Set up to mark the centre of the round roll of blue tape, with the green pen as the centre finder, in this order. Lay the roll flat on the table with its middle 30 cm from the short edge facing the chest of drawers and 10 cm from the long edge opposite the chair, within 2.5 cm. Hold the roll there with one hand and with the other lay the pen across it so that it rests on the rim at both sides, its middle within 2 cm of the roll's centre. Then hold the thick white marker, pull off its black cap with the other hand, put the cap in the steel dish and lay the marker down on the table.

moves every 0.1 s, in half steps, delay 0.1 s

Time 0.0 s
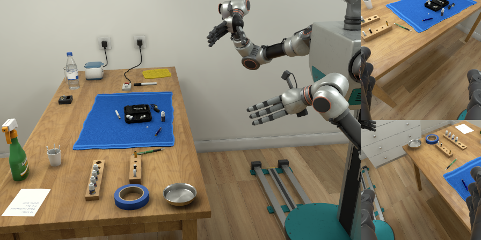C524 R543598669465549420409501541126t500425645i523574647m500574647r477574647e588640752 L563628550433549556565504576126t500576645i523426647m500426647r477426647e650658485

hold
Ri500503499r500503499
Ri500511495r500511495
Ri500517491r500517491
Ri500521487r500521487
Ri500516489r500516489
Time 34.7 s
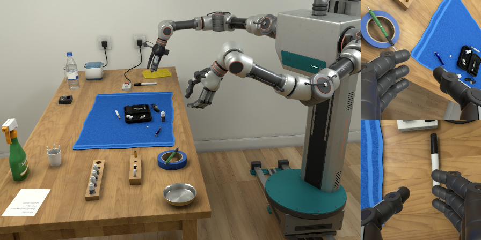C524 R451665802463593494491502600030t500475645i523523647m500523647r477523646e550607834 L504636601439578514456451575032t500526645i523476647m500476647r477477646e616626593

B489479511
B492487507
B496494503
hold
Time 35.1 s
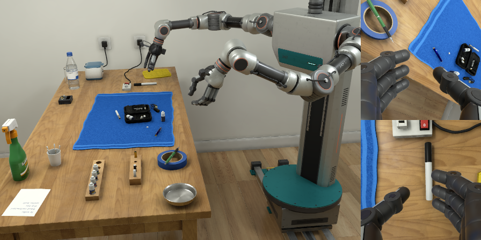C524 R448665805463593493488502599030t500475645i523523647m500523647r477523646e547607839 L507636606438578512453451574032t500526645i523476647m500476647r477477646e619626600

hold
hold
hold
hold
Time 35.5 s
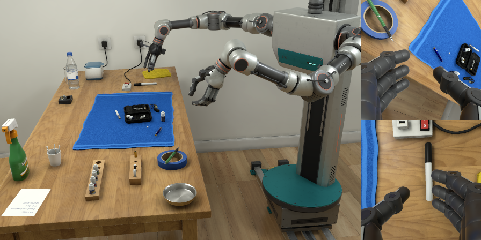C524 R448665805463593493488502599030t500475645i523523647m500523647r477523646e547607838 L507637605438578513453451574032t500526645i523476647m500476647r477477646e619626600

hold
hold
R497516503501502489500
R494536508503504479500
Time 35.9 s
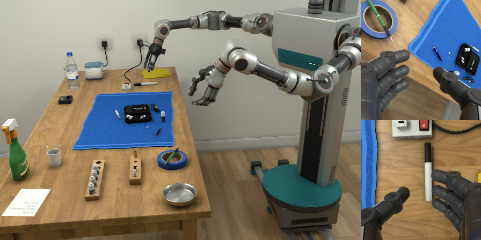C524 R448665805464593494488502599030t500475645i523523647m500523647r477523646e546610837 L507636605438578513454451574032t500526645i523476647m500476647r477477646e619626600

R490556509503506470500
R490566509505506464500
R493562504506504466500
R496554501506504474500
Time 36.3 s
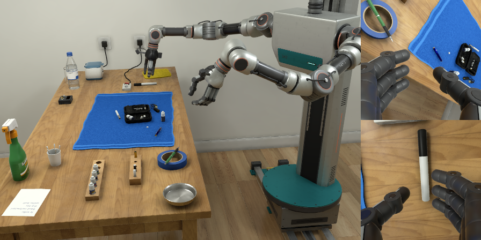C524 R447678807487599496492503600030t500476645i523523647m500523647r477523646e535623822 L507636605438578512453451574032t500526645i523476647m500476647r477477646e619626600

R498544500504502484500
R500536500
R500528500
R500522502
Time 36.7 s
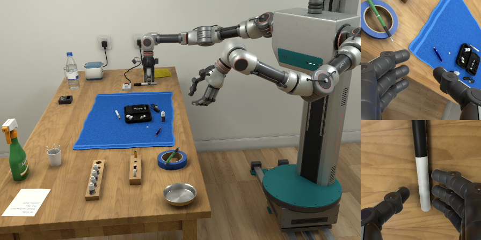C524 R447687807497600498494502600030t500476645i523523647m500523647r477523646e531625815 L507636605438578512453451574032t500526645i523476647m500476647r477477646e619626600

hold
hold
Rr500501501
hold
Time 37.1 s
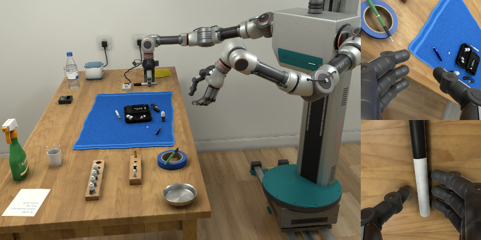C524 R447689807497600499494501600030t500476645i523523647m500523646r477522646e531626815 L507636605438578513454451574032t500526645i523476647m500476647r477477646e619626600

Rt500502500i500497500m500498500r500499501
Rt500505500i500495500m500496500r500496501
Ri500495500m500495500
R500506498t500505500i500495500m500495500r500496500
Rt500505500i500495500m500495500r500495500
